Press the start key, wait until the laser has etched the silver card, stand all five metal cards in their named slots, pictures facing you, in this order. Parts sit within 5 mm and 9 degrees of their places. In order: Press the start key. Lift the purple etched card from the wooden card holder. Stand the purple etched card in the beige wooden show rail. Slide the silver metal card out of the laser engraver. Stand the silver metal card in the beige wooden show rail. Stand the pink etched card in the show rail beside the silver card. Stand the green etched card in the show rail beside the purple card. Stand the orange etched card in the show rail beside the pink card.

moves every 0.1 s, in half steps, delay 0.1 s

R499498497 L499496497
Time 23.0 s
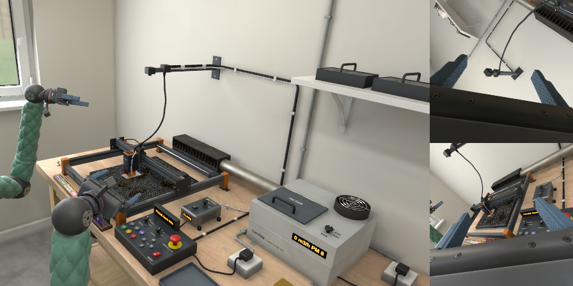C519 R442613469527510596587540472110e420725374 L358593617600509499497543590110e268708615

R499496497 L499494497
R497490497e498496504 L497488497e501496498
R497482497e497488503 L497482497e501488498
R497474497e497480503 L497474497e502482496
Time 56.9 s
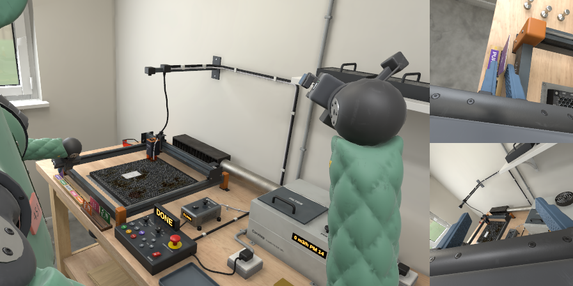C519 R559525411512510599590540485110e551637314 L329679611455576547572500569015e283609484

L507418494500480489507e509502510
L522418501500472485500e523506527
L534446506500468485500e538512543
L551468513500464485500
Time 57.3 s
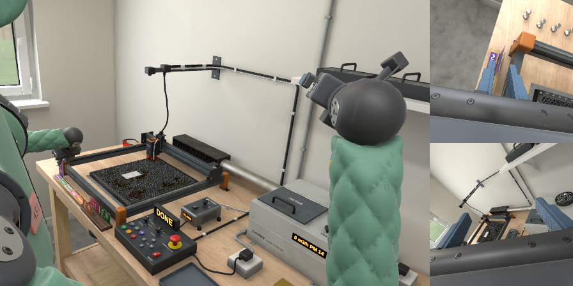C519 R559524411512510599590540485110e551637314 L332666611455580540561495579022e286611487

L556486516500466485500
L559492519501466483500e547486566
L560494517499466482500e544470569
L561490516499466482500e541454572
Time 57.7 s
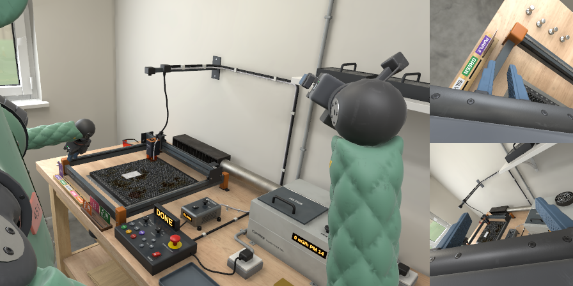C519 R559525412512510599590540485110e551637314 L344663615456585529539489592022e294609498

L559494515501464483500e546466566
L559494515501466483500
L561498516501466483500
L564500519501466483500
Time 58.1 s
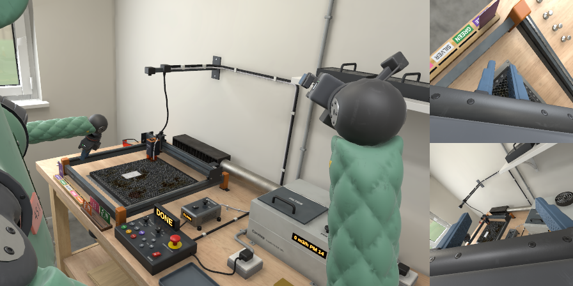C519 R559525411512510599590540485110e551637314 L355663618460590519516486598022e301605506

L567504521499466482500
L568506519499468482500
L568508519501468483500e568520539
L571514518501466483500e574530535
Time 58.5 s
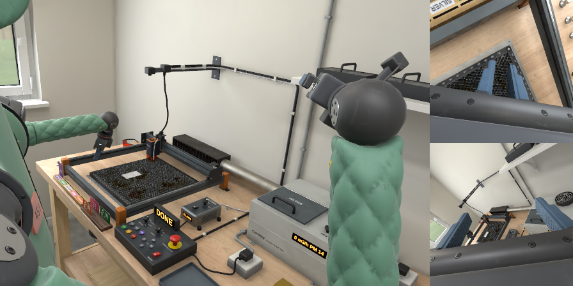C519 R559525411512510599590540485110e551637314 L369665623467594510491487599022e312607515

L573518519501466483500e581534533
L574520521501466483500e583534530
L577524523501466483500e591538527
L580528522501466483500e594540524
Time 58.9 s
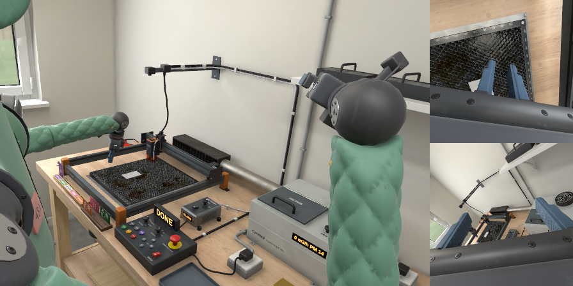C519 R559525411512510599590540485110e551637314 L386670628479598502462490592022e330615521

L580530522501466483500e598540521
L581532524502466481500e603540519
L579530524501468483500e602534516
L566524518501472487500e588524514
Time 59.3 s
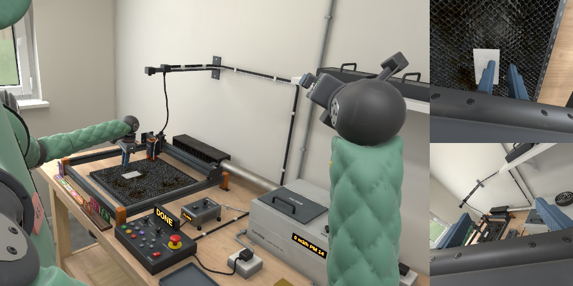C519 R559525411512510599590540485110e551637314 L401676633489599498442495581022e343621524

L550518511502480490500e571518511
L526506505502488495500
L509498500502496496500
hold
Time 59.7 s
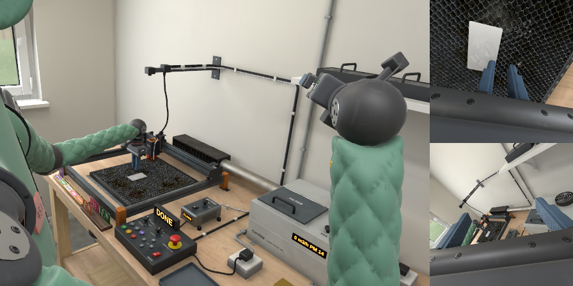C519 R559525411512510599590540485110e551637314 L413681636497600497430500571022e355625525

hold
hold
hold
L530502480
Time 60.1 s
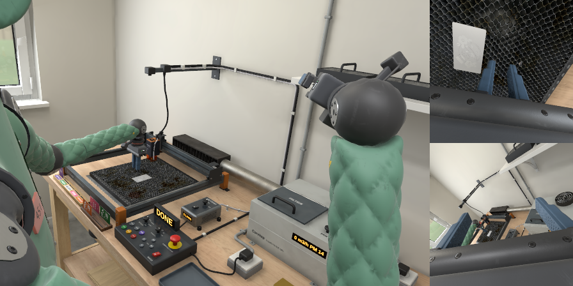C519 R559525411512510599590540485110e551637314 L413681636498600498430500571022e355625525

L560508463
L571512457
L556512466500498500500e544524495
L536518477
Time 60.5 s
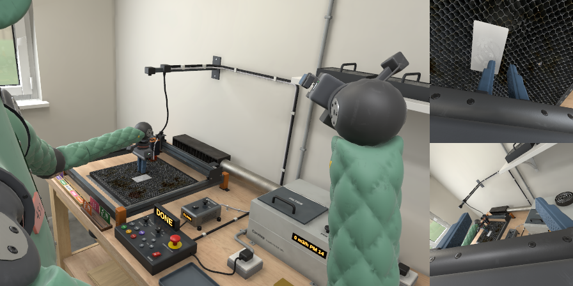C519 R559525411512510599590540485110e551637314 L424683630497600498430500571022e359629523

L514524489
L502520496
L496516494
L486508483
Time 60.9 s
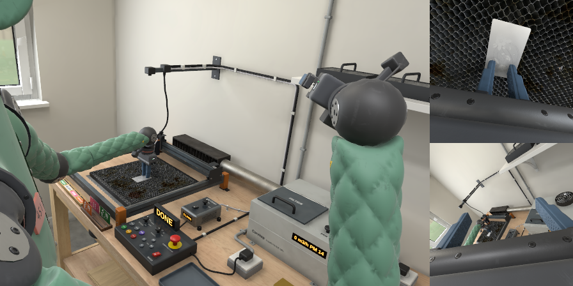C519 R559525411512510599590540485110e551637314 L427688629497600497429500571022e360631522

L472508470
L462508462
L460508461499502502500e469516480
L460508461
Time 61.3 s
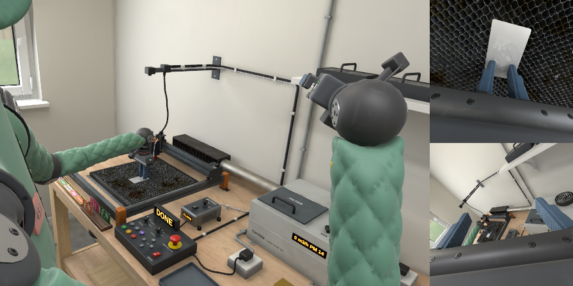C519 R559525411512510599590540485110e551637314 L423687625498600498429500571022e354632520

L462508462
L463508460
L463508460
L461508459e472512479
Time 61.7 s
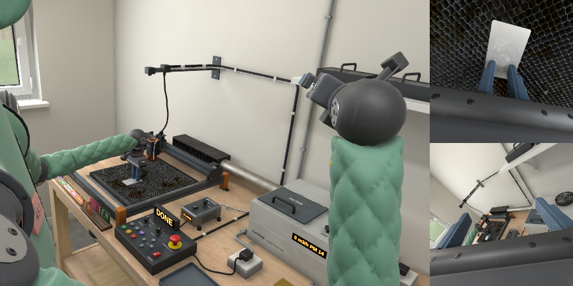C519 R559525411512510599590540485110e551637314 L415687617498600499430500571022e341634514

L460508461
L460508461
L461508459
L461508459499502502500
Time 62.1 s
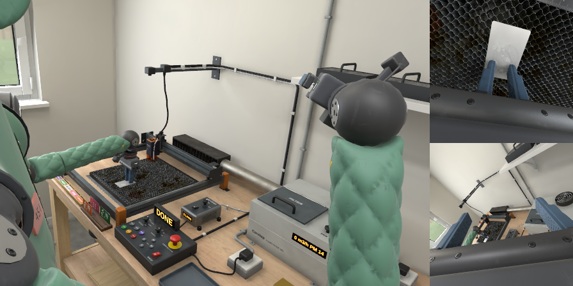C519 R559525411512510599590540485110e551637314 L408688610498600498430500571022e333636508

L461508459e473510477
L462508462e477510477
L467508466e481506483
L479508478e492502492
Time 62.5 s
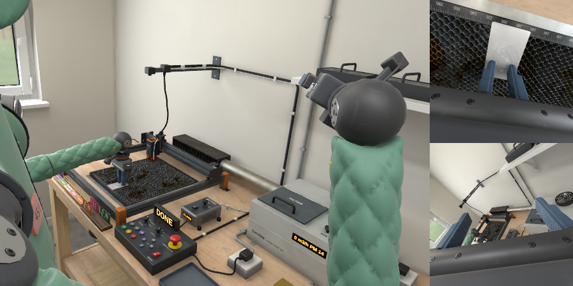C519 R559525411512510599590540485110e551637314 L401688604498600499431500572022e325637502

Le505502502
hold
L496506494
L493506491
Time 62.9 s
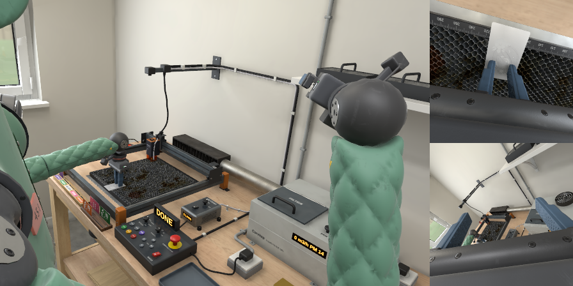C519 R559525411512510599590540485110e551637314 L400688602498600499431500572022e324637502

L484506482
L473506473
L471508468
L473506471
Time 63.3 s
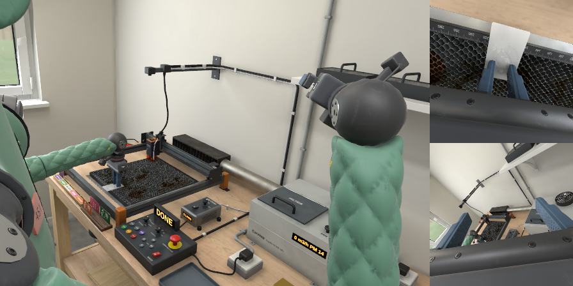C519 R559525411512510599590540485110e551637314 L396688600498600499430500572022e320637499

L483496479e497502497
L488486488499502502540e501500503
L484480482500502500540e492500494
L473480471503500499540e478502480
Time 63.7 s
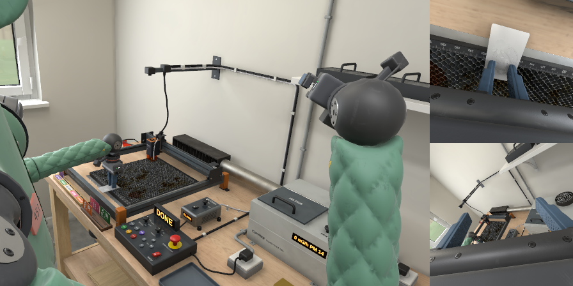C519 R559525411512510599590540485110e551637314 L393686596498600498431500572022e317638496

L469486467503500497538e475504472
L472490470e482506477
L485492480
L495496491500500500500
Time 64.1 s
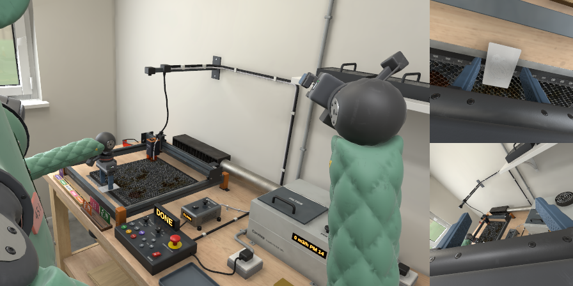C519 R559524411512510599590540485110e551637314 L388684591500600500431500572068e311639490

hold
hold
hold
hold
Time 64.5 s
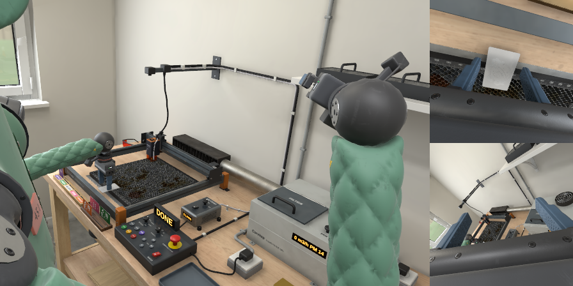C519 R559525411512510599590540485110e551637314 L388684591499600500431500572068e311639490

L498506495
L496518494
L495524496501502498500
L497522497
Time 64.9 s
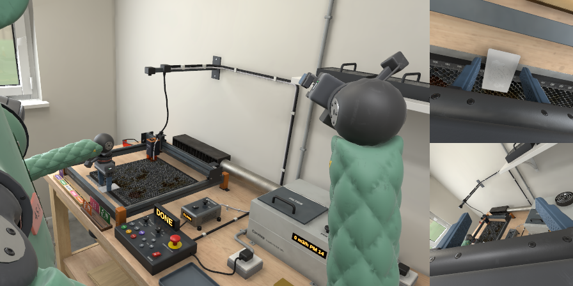C519 R559525411512510599590540485110e551637314 L387686590500600500431500572068e311639489

L499512497
L499502497
hold
L499496497500500500496
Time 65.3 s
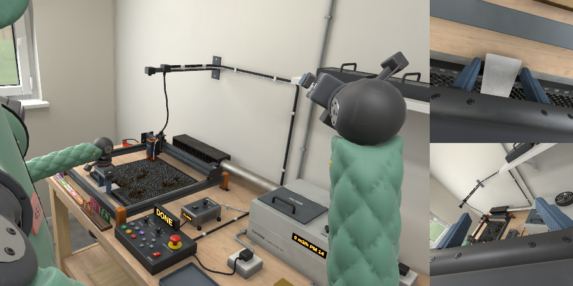C519 R559525411512510599590540485110e551637314 L387690590500600500432500573068e311640488

hold
hold
hold
L499496497500500500496
hold
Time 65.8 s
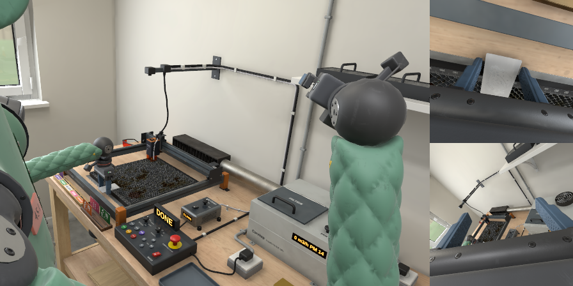C519 R559525411512510599590540485110e551637314 L387690590500600500432500573060e311640488

L499496497500500500496
hold
L500496496502500501496
hold
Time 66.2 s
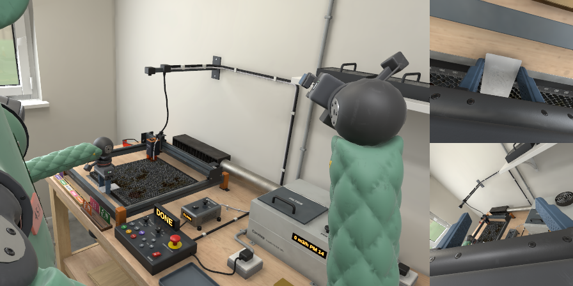C519 R559525411512510599590540485110e551637314 L387690590500600500432500573054e311640488

L499496497500500500496
hold
L498484499501500498500
L496466498504500495500
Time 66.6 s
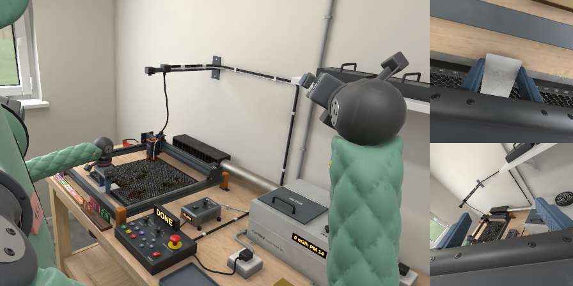C519 R559525411512510599590540485110e551637314 L387689590500600500432500573053e311640488

L496448500512500488500e493506486
L492440503520500480500e489520465
L485440504526500474500
L477452503528500471500
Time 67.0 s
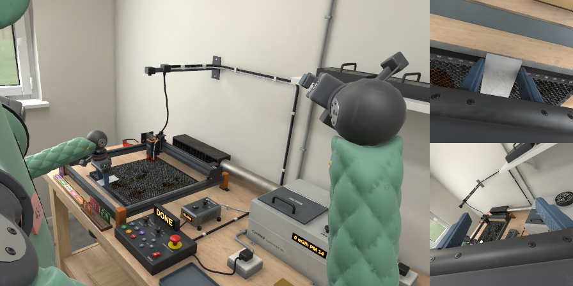C519 R559525411512510599590540485110e551637314 L386680591510599510432500573053e308641484

L471466502528500471500
L467476501528500471500
L463484499528498471500
L461488498528498471500
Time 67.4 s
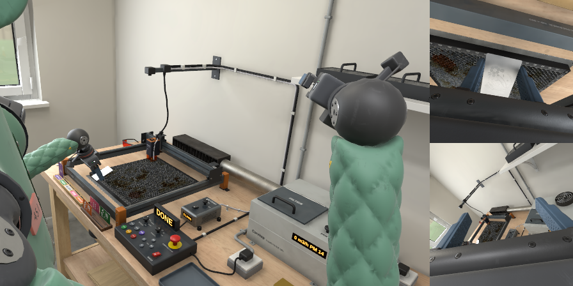C519 R559525411512510599590540485110e551637314 L379673592533589531431500573053e304651465

L460488498528500471500e514548423
L460488496530500472500
L460488496530500472500
L458488497528500471500
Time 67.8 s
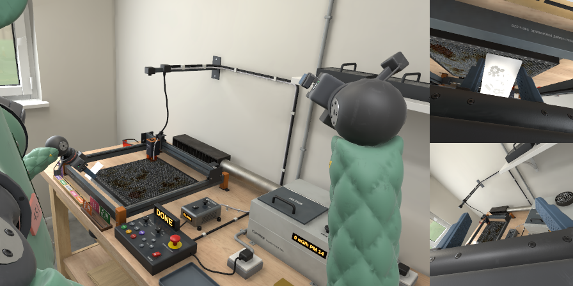C519 R559525411512510599590540485110e551637314 L372671592548575546431500573053e306658452

L456488496528500471500
L458490497528500471500
L460492496528500471500e547540453
L462494497528498471500
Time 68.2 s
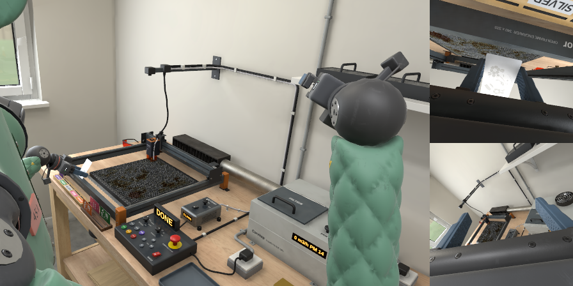C519 R559525411512510599590540485110e551637315 L362670592563550559432500573053e313667436

L464502497528498471500
L464508497528500471500
L467520496528500471500
L470534498530500472500
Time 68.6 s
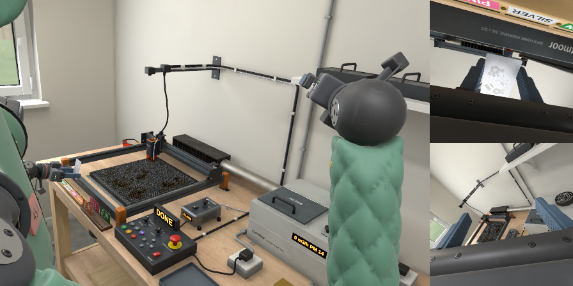C519 R559525411512510599590540485110e551637315 L354672591571523567431500573053e325675430

L478542499526500474500e590540509
L483538499520500478500
L489524500515498485500
hold
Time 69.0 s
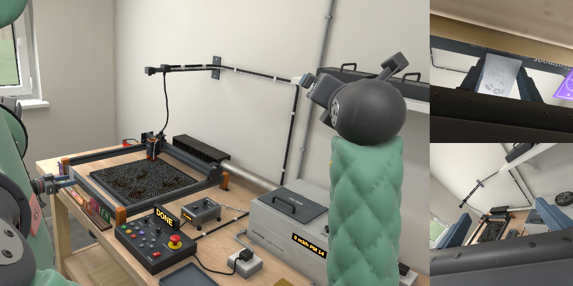C519 R559525411512510599590540485110e551637315 L351680592572501569431500572053e340681431

L497500497
hold
L499496497
L501498498
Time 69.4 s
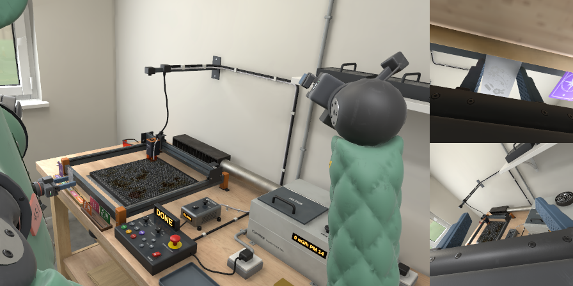C519 R559525411512510599590540485110e551637315 L350681592572500569431500572053e341682431

L501504498500502500500
L499510497
L499514497
L499514497
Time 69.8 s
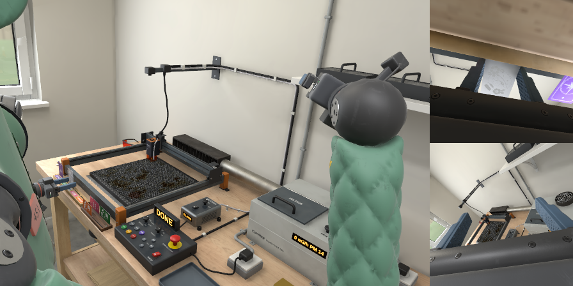C519 R559525411512510599590540485110e551637315 L351683592573500569431500573053e341682432

L499514497
L499510497
hold
hold
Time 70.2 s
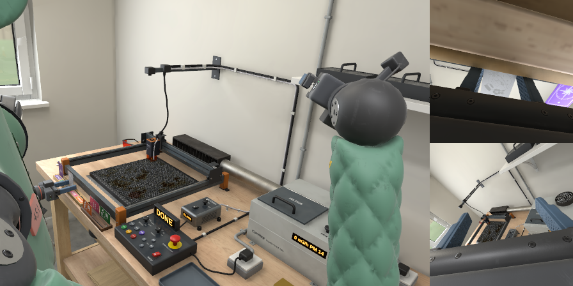C519 R559525411512510599590540485110e551637315 L351686592573500569431500573053e342682432

hold
L499496497500500500515
hold
hold
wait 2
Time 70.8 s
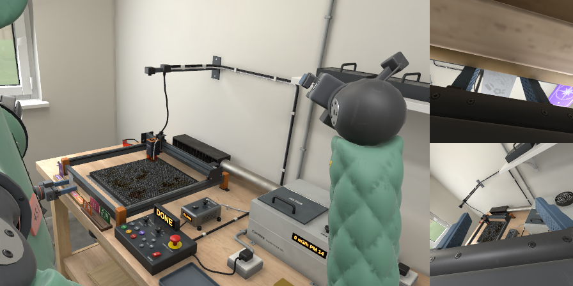C519 R559525411512510599590540485110e551637315 L351686592573500569431500573068e342682432

hold
L490490489
L473480471
L468468458499508502460
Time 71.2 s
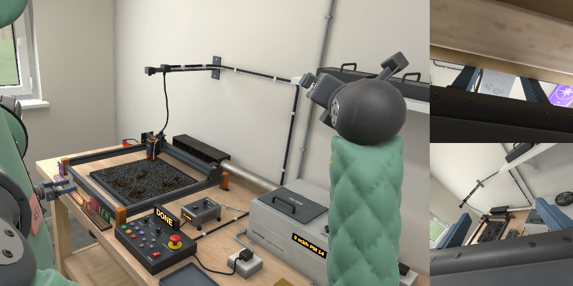C519 R559525411512510599590540485110e551637315 L349685591573500569431500573068e340682430

L481456453500520509460
L497448457501530513460e438474501
L512448464501534513500
L519450467500536515500
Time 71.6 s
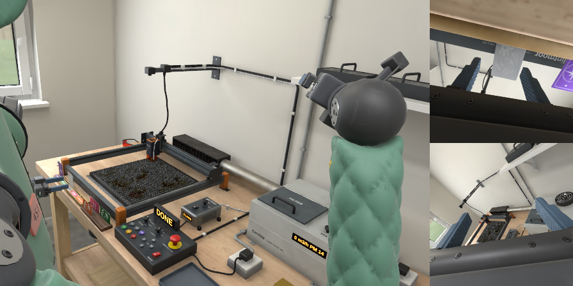C519 R559524411512510599590540485110e551637315 L346678583580504560440496580067e331678428

L521454468500536515469
L523458468502536516500
L524462469502536516500
L530466467502538516500
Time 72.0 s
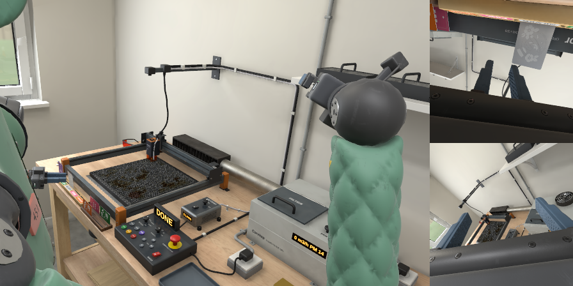C519 R559525411512510599590540485110e551637315 L350669577591514538463491592025e318671431

L531474468500536515500
L534480471500536515500
L536484472500536515500
L538486473500536515500e476470546
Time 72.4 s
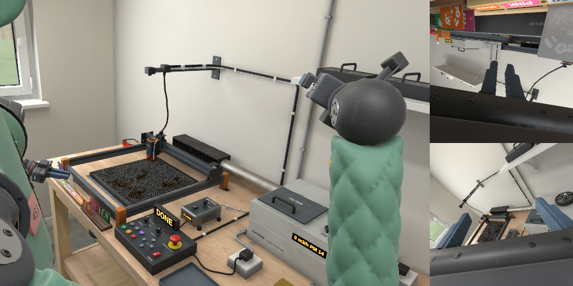C519 R559525411512510599590540485110e551637315 L357664571596524514489488599015e308664438

L540488474500536515500
L542492475502536516500
L542494473502536516500
L542494473502536516500
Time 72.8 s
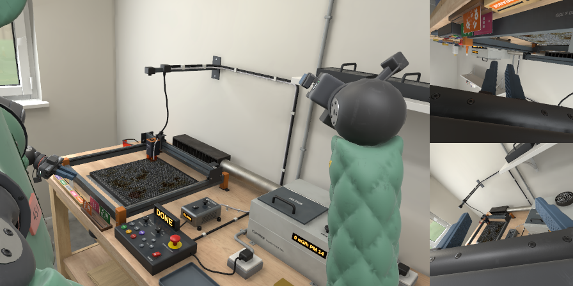C519 R559525411512510599590540485110e551637314 L366662565592536486519488597015e302656449

L542494475500536515500
L541496476500534515500e466442564
L541502476500534515500e462432566
L536508477501536518500e470434570
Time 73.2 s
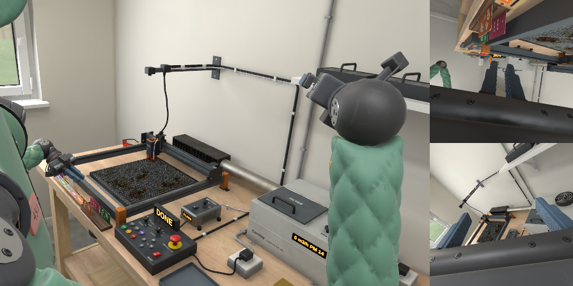C519 R559525411512510599590540485110e551637314 L374662561583545467541491591015e298649457

L536516478502536516500e478432575
L530530480500534515500e484434576
L522550484500532515500e488430578
L517562486502524512500e495446566
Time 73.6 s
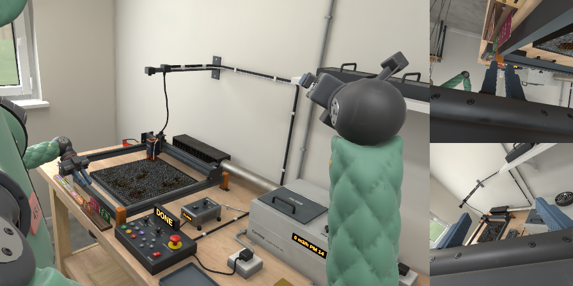C519 R559525411512510599590540485110e551637314 L382668556564555446566497575015e291632474

L512564488501514507500e507474540
L507556490
L503538493
L501520494
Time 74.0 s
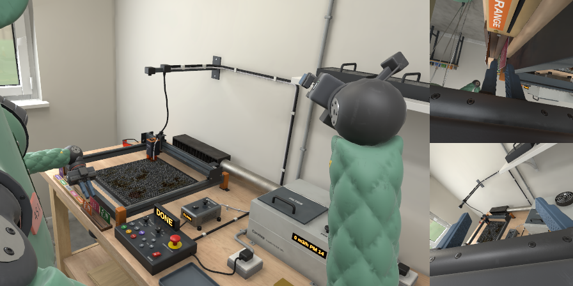C519 R559525411512510599590540485110e551637314 L385681555556557440573500569015e292629478

L500506496
hold
hold
hold
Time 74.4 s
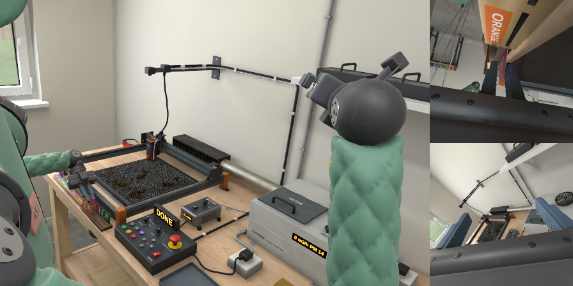C519 R559525411512510599590540485110e551637314 L385683554556558441572500569015e292630478

L498496499500500500485
hold
hold
hold
L500496496
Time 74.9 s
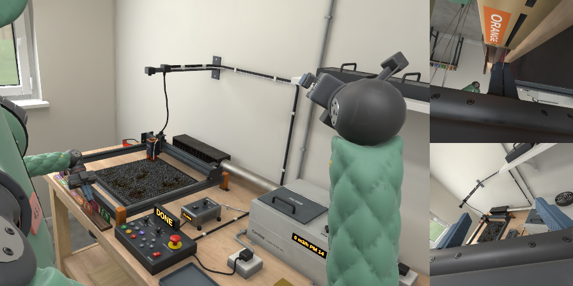C519 R559525411512510599590540485110e551637314 L385683554556557441572500569000e292630478

hold
L499488497
L501474498
L500454500507500505500
L497436501515500515500
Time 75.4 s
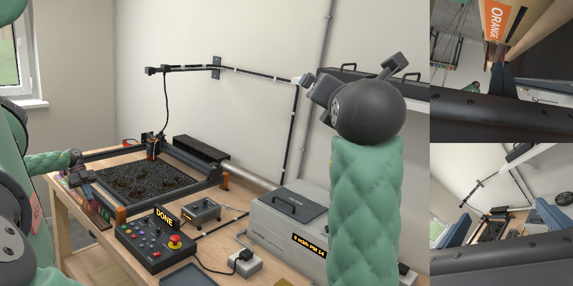C519 R559525411512510599590540485110e551637314 L385680554556558441572500569000e291628478

L495428502523500523500
L492434503526500525500
L488442508528500525500
L484456511527500527500
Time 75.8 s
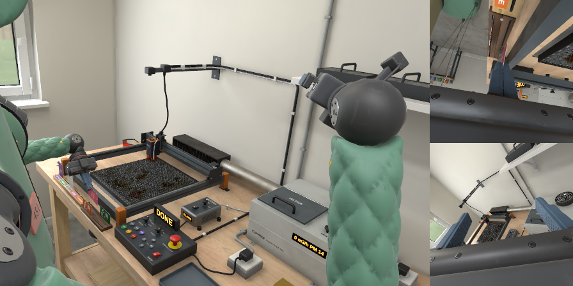C519 R559525411512510599590540485110e551637314 L384667556546575452572500569000e284618479

L481468514526500526500
L480476515526502526500
L479482517526502525500
L479484519528500525500e497480512
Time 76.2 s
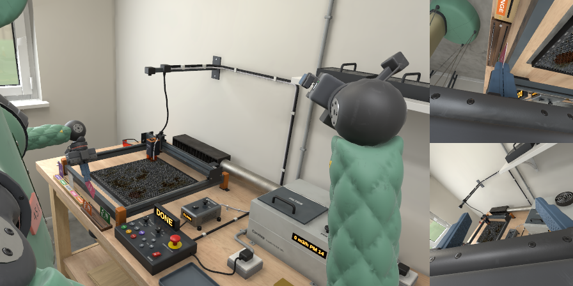C519 R559525411512510599590540485110e551637314 L380661559530590468573500569000e281609481

L477488518527500527500e503502503
L477488518527500527500e505506504
L476490520528500525500
L474492519528500525500e500486511
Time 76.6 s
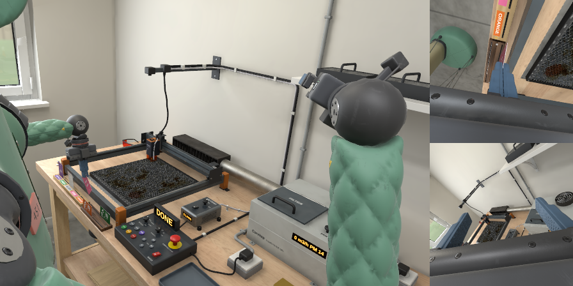C519 R559525411512510599590540485110e551637314 L376659564512598487573500569000e280609480

L476492520527500527500e506502507
L476494520527500527500e509506508
L476494520527500527500e503490512
L474496519527500527500
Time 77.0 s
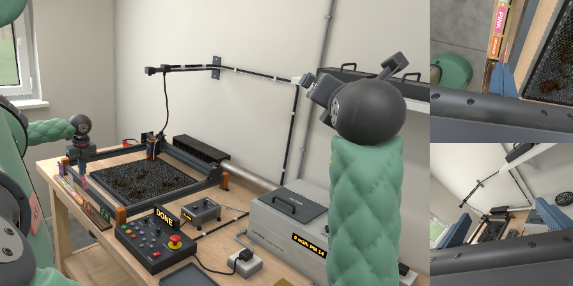C519 R559525411512510599590540485110e551637314 L371659569494600506573500569000e280608480

L475500517528500525500e501484513
L477506518528500525500e508508506
L477518518528500525500e509514504
L479532517527500527500e509500515
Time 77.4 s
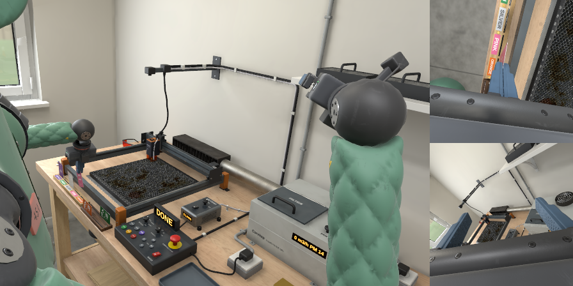C519 R559525411512510599590540485110e551637314 L366660573476593526572500569000e280608480

L481544514525500524500
L484544511520500520500
L489532504514500513500
L496514500
